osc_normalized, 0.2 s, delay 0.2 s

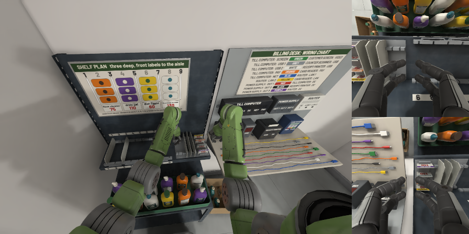R 555 -316 1112, 23 -6 -97, 1 100 -6, 20, tips 18 -18 146, 18 18 147, -18 18 147, -18 -18 147. L 604 -42 1050, 6 0 -100, 1 100 1, 19, tips 19 18 146, 18 -17 146, -18 -18 146, -18 18 146. Base. Camera 119 -11 1688, 75 -8 -65, -11 -99 0

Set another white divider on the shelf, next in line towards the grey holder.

[0.000, -0.002, 0.000, 0.000, 0.000, 0.000, 0.68, 0.000, 0.000, 0.000, 0.000, 0.000, 0.000, 0.000, 0.000, 0.000, 0.000, 0.000, 0.000, 0.002, -0.179, -0.093, 0.000, -0.006, -0.002, 0.69, 0.000, 0.000, 0.000, 0.000, 0.000, 0.000, 0.000, 0.000, 0.000, 0.000, 0.000, 0.000, 0.000, 0.000, 0.000]
